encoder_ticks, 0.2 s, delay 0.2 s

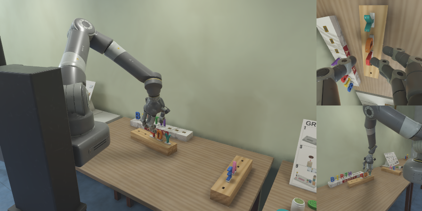R joints -36 53 -60 119 -75 -59 -42, 594 -77 155, 30 10 -95, -89 39 -24, 32, tips 0 -43 176, 30 39 178, 0 12 178, -30 38 178. Torso joints 853. Camera -528 -602 680, 86 39 -32, 41 -91 -2
1640,2653,1360,3404,1190,1374,1575,32,0,-43,176,30,39,178,0,12,178,-30,38,178,853

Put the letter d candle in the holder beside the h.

1660,2682,1395,3403,1232,1388,1535,32,0,-43,176,30,39,178,0,13,178,-30,39,178,853
